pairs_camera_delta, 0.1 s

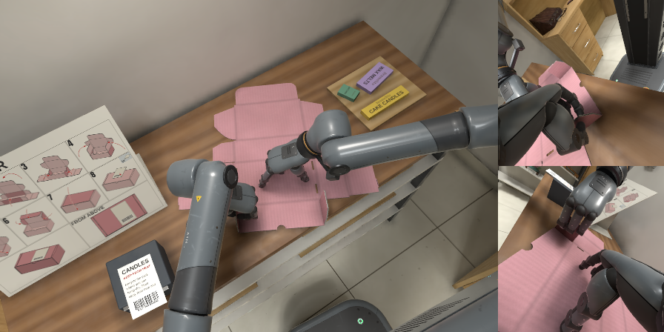R 86 34 935, 6 47 88, -100 4 5, 68, tips 17 -13 122, 29 101 125, 6 44 75, -13 40 67. L -28 117 875, -10 42 90, -99 2 -12, 0, tips 17 -34 108, 24 -52 110, 6 -44 75, -13 -40 67. Base. Camera 858, -7 -47 -88

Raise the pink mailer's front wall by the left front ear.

R: position x=+6 y=+6 z=+10 rotation rx=+0.1 ry=+2.1 rz=-1.2 grip=-15 thumb thumb_x=+1 thumb_y=+2 thumb_z=+1 index index_x=-1 index_y=-10 index_z=+2 middle middle_x=+0 middle_y=+0 middle_z=+0 ring ring_x=+0 ring_y=+0 ring_z=+0 | L: position x=-2 y=-12 z=+0 rotation rx=-0.1 ry=+0.0 rz=+0.0 thumb thumb_x=+1 thumb_y=-7 thumb_z=-4 index index_x=-1 index_y=+8 index_z=-5 middle middle_x=+0 middle_y=+0 middle_z=-2 ring ring_x=+0 ring_y=+0 ring_z=-2 | base forward=+0 left=+0 turn_left=+0.0
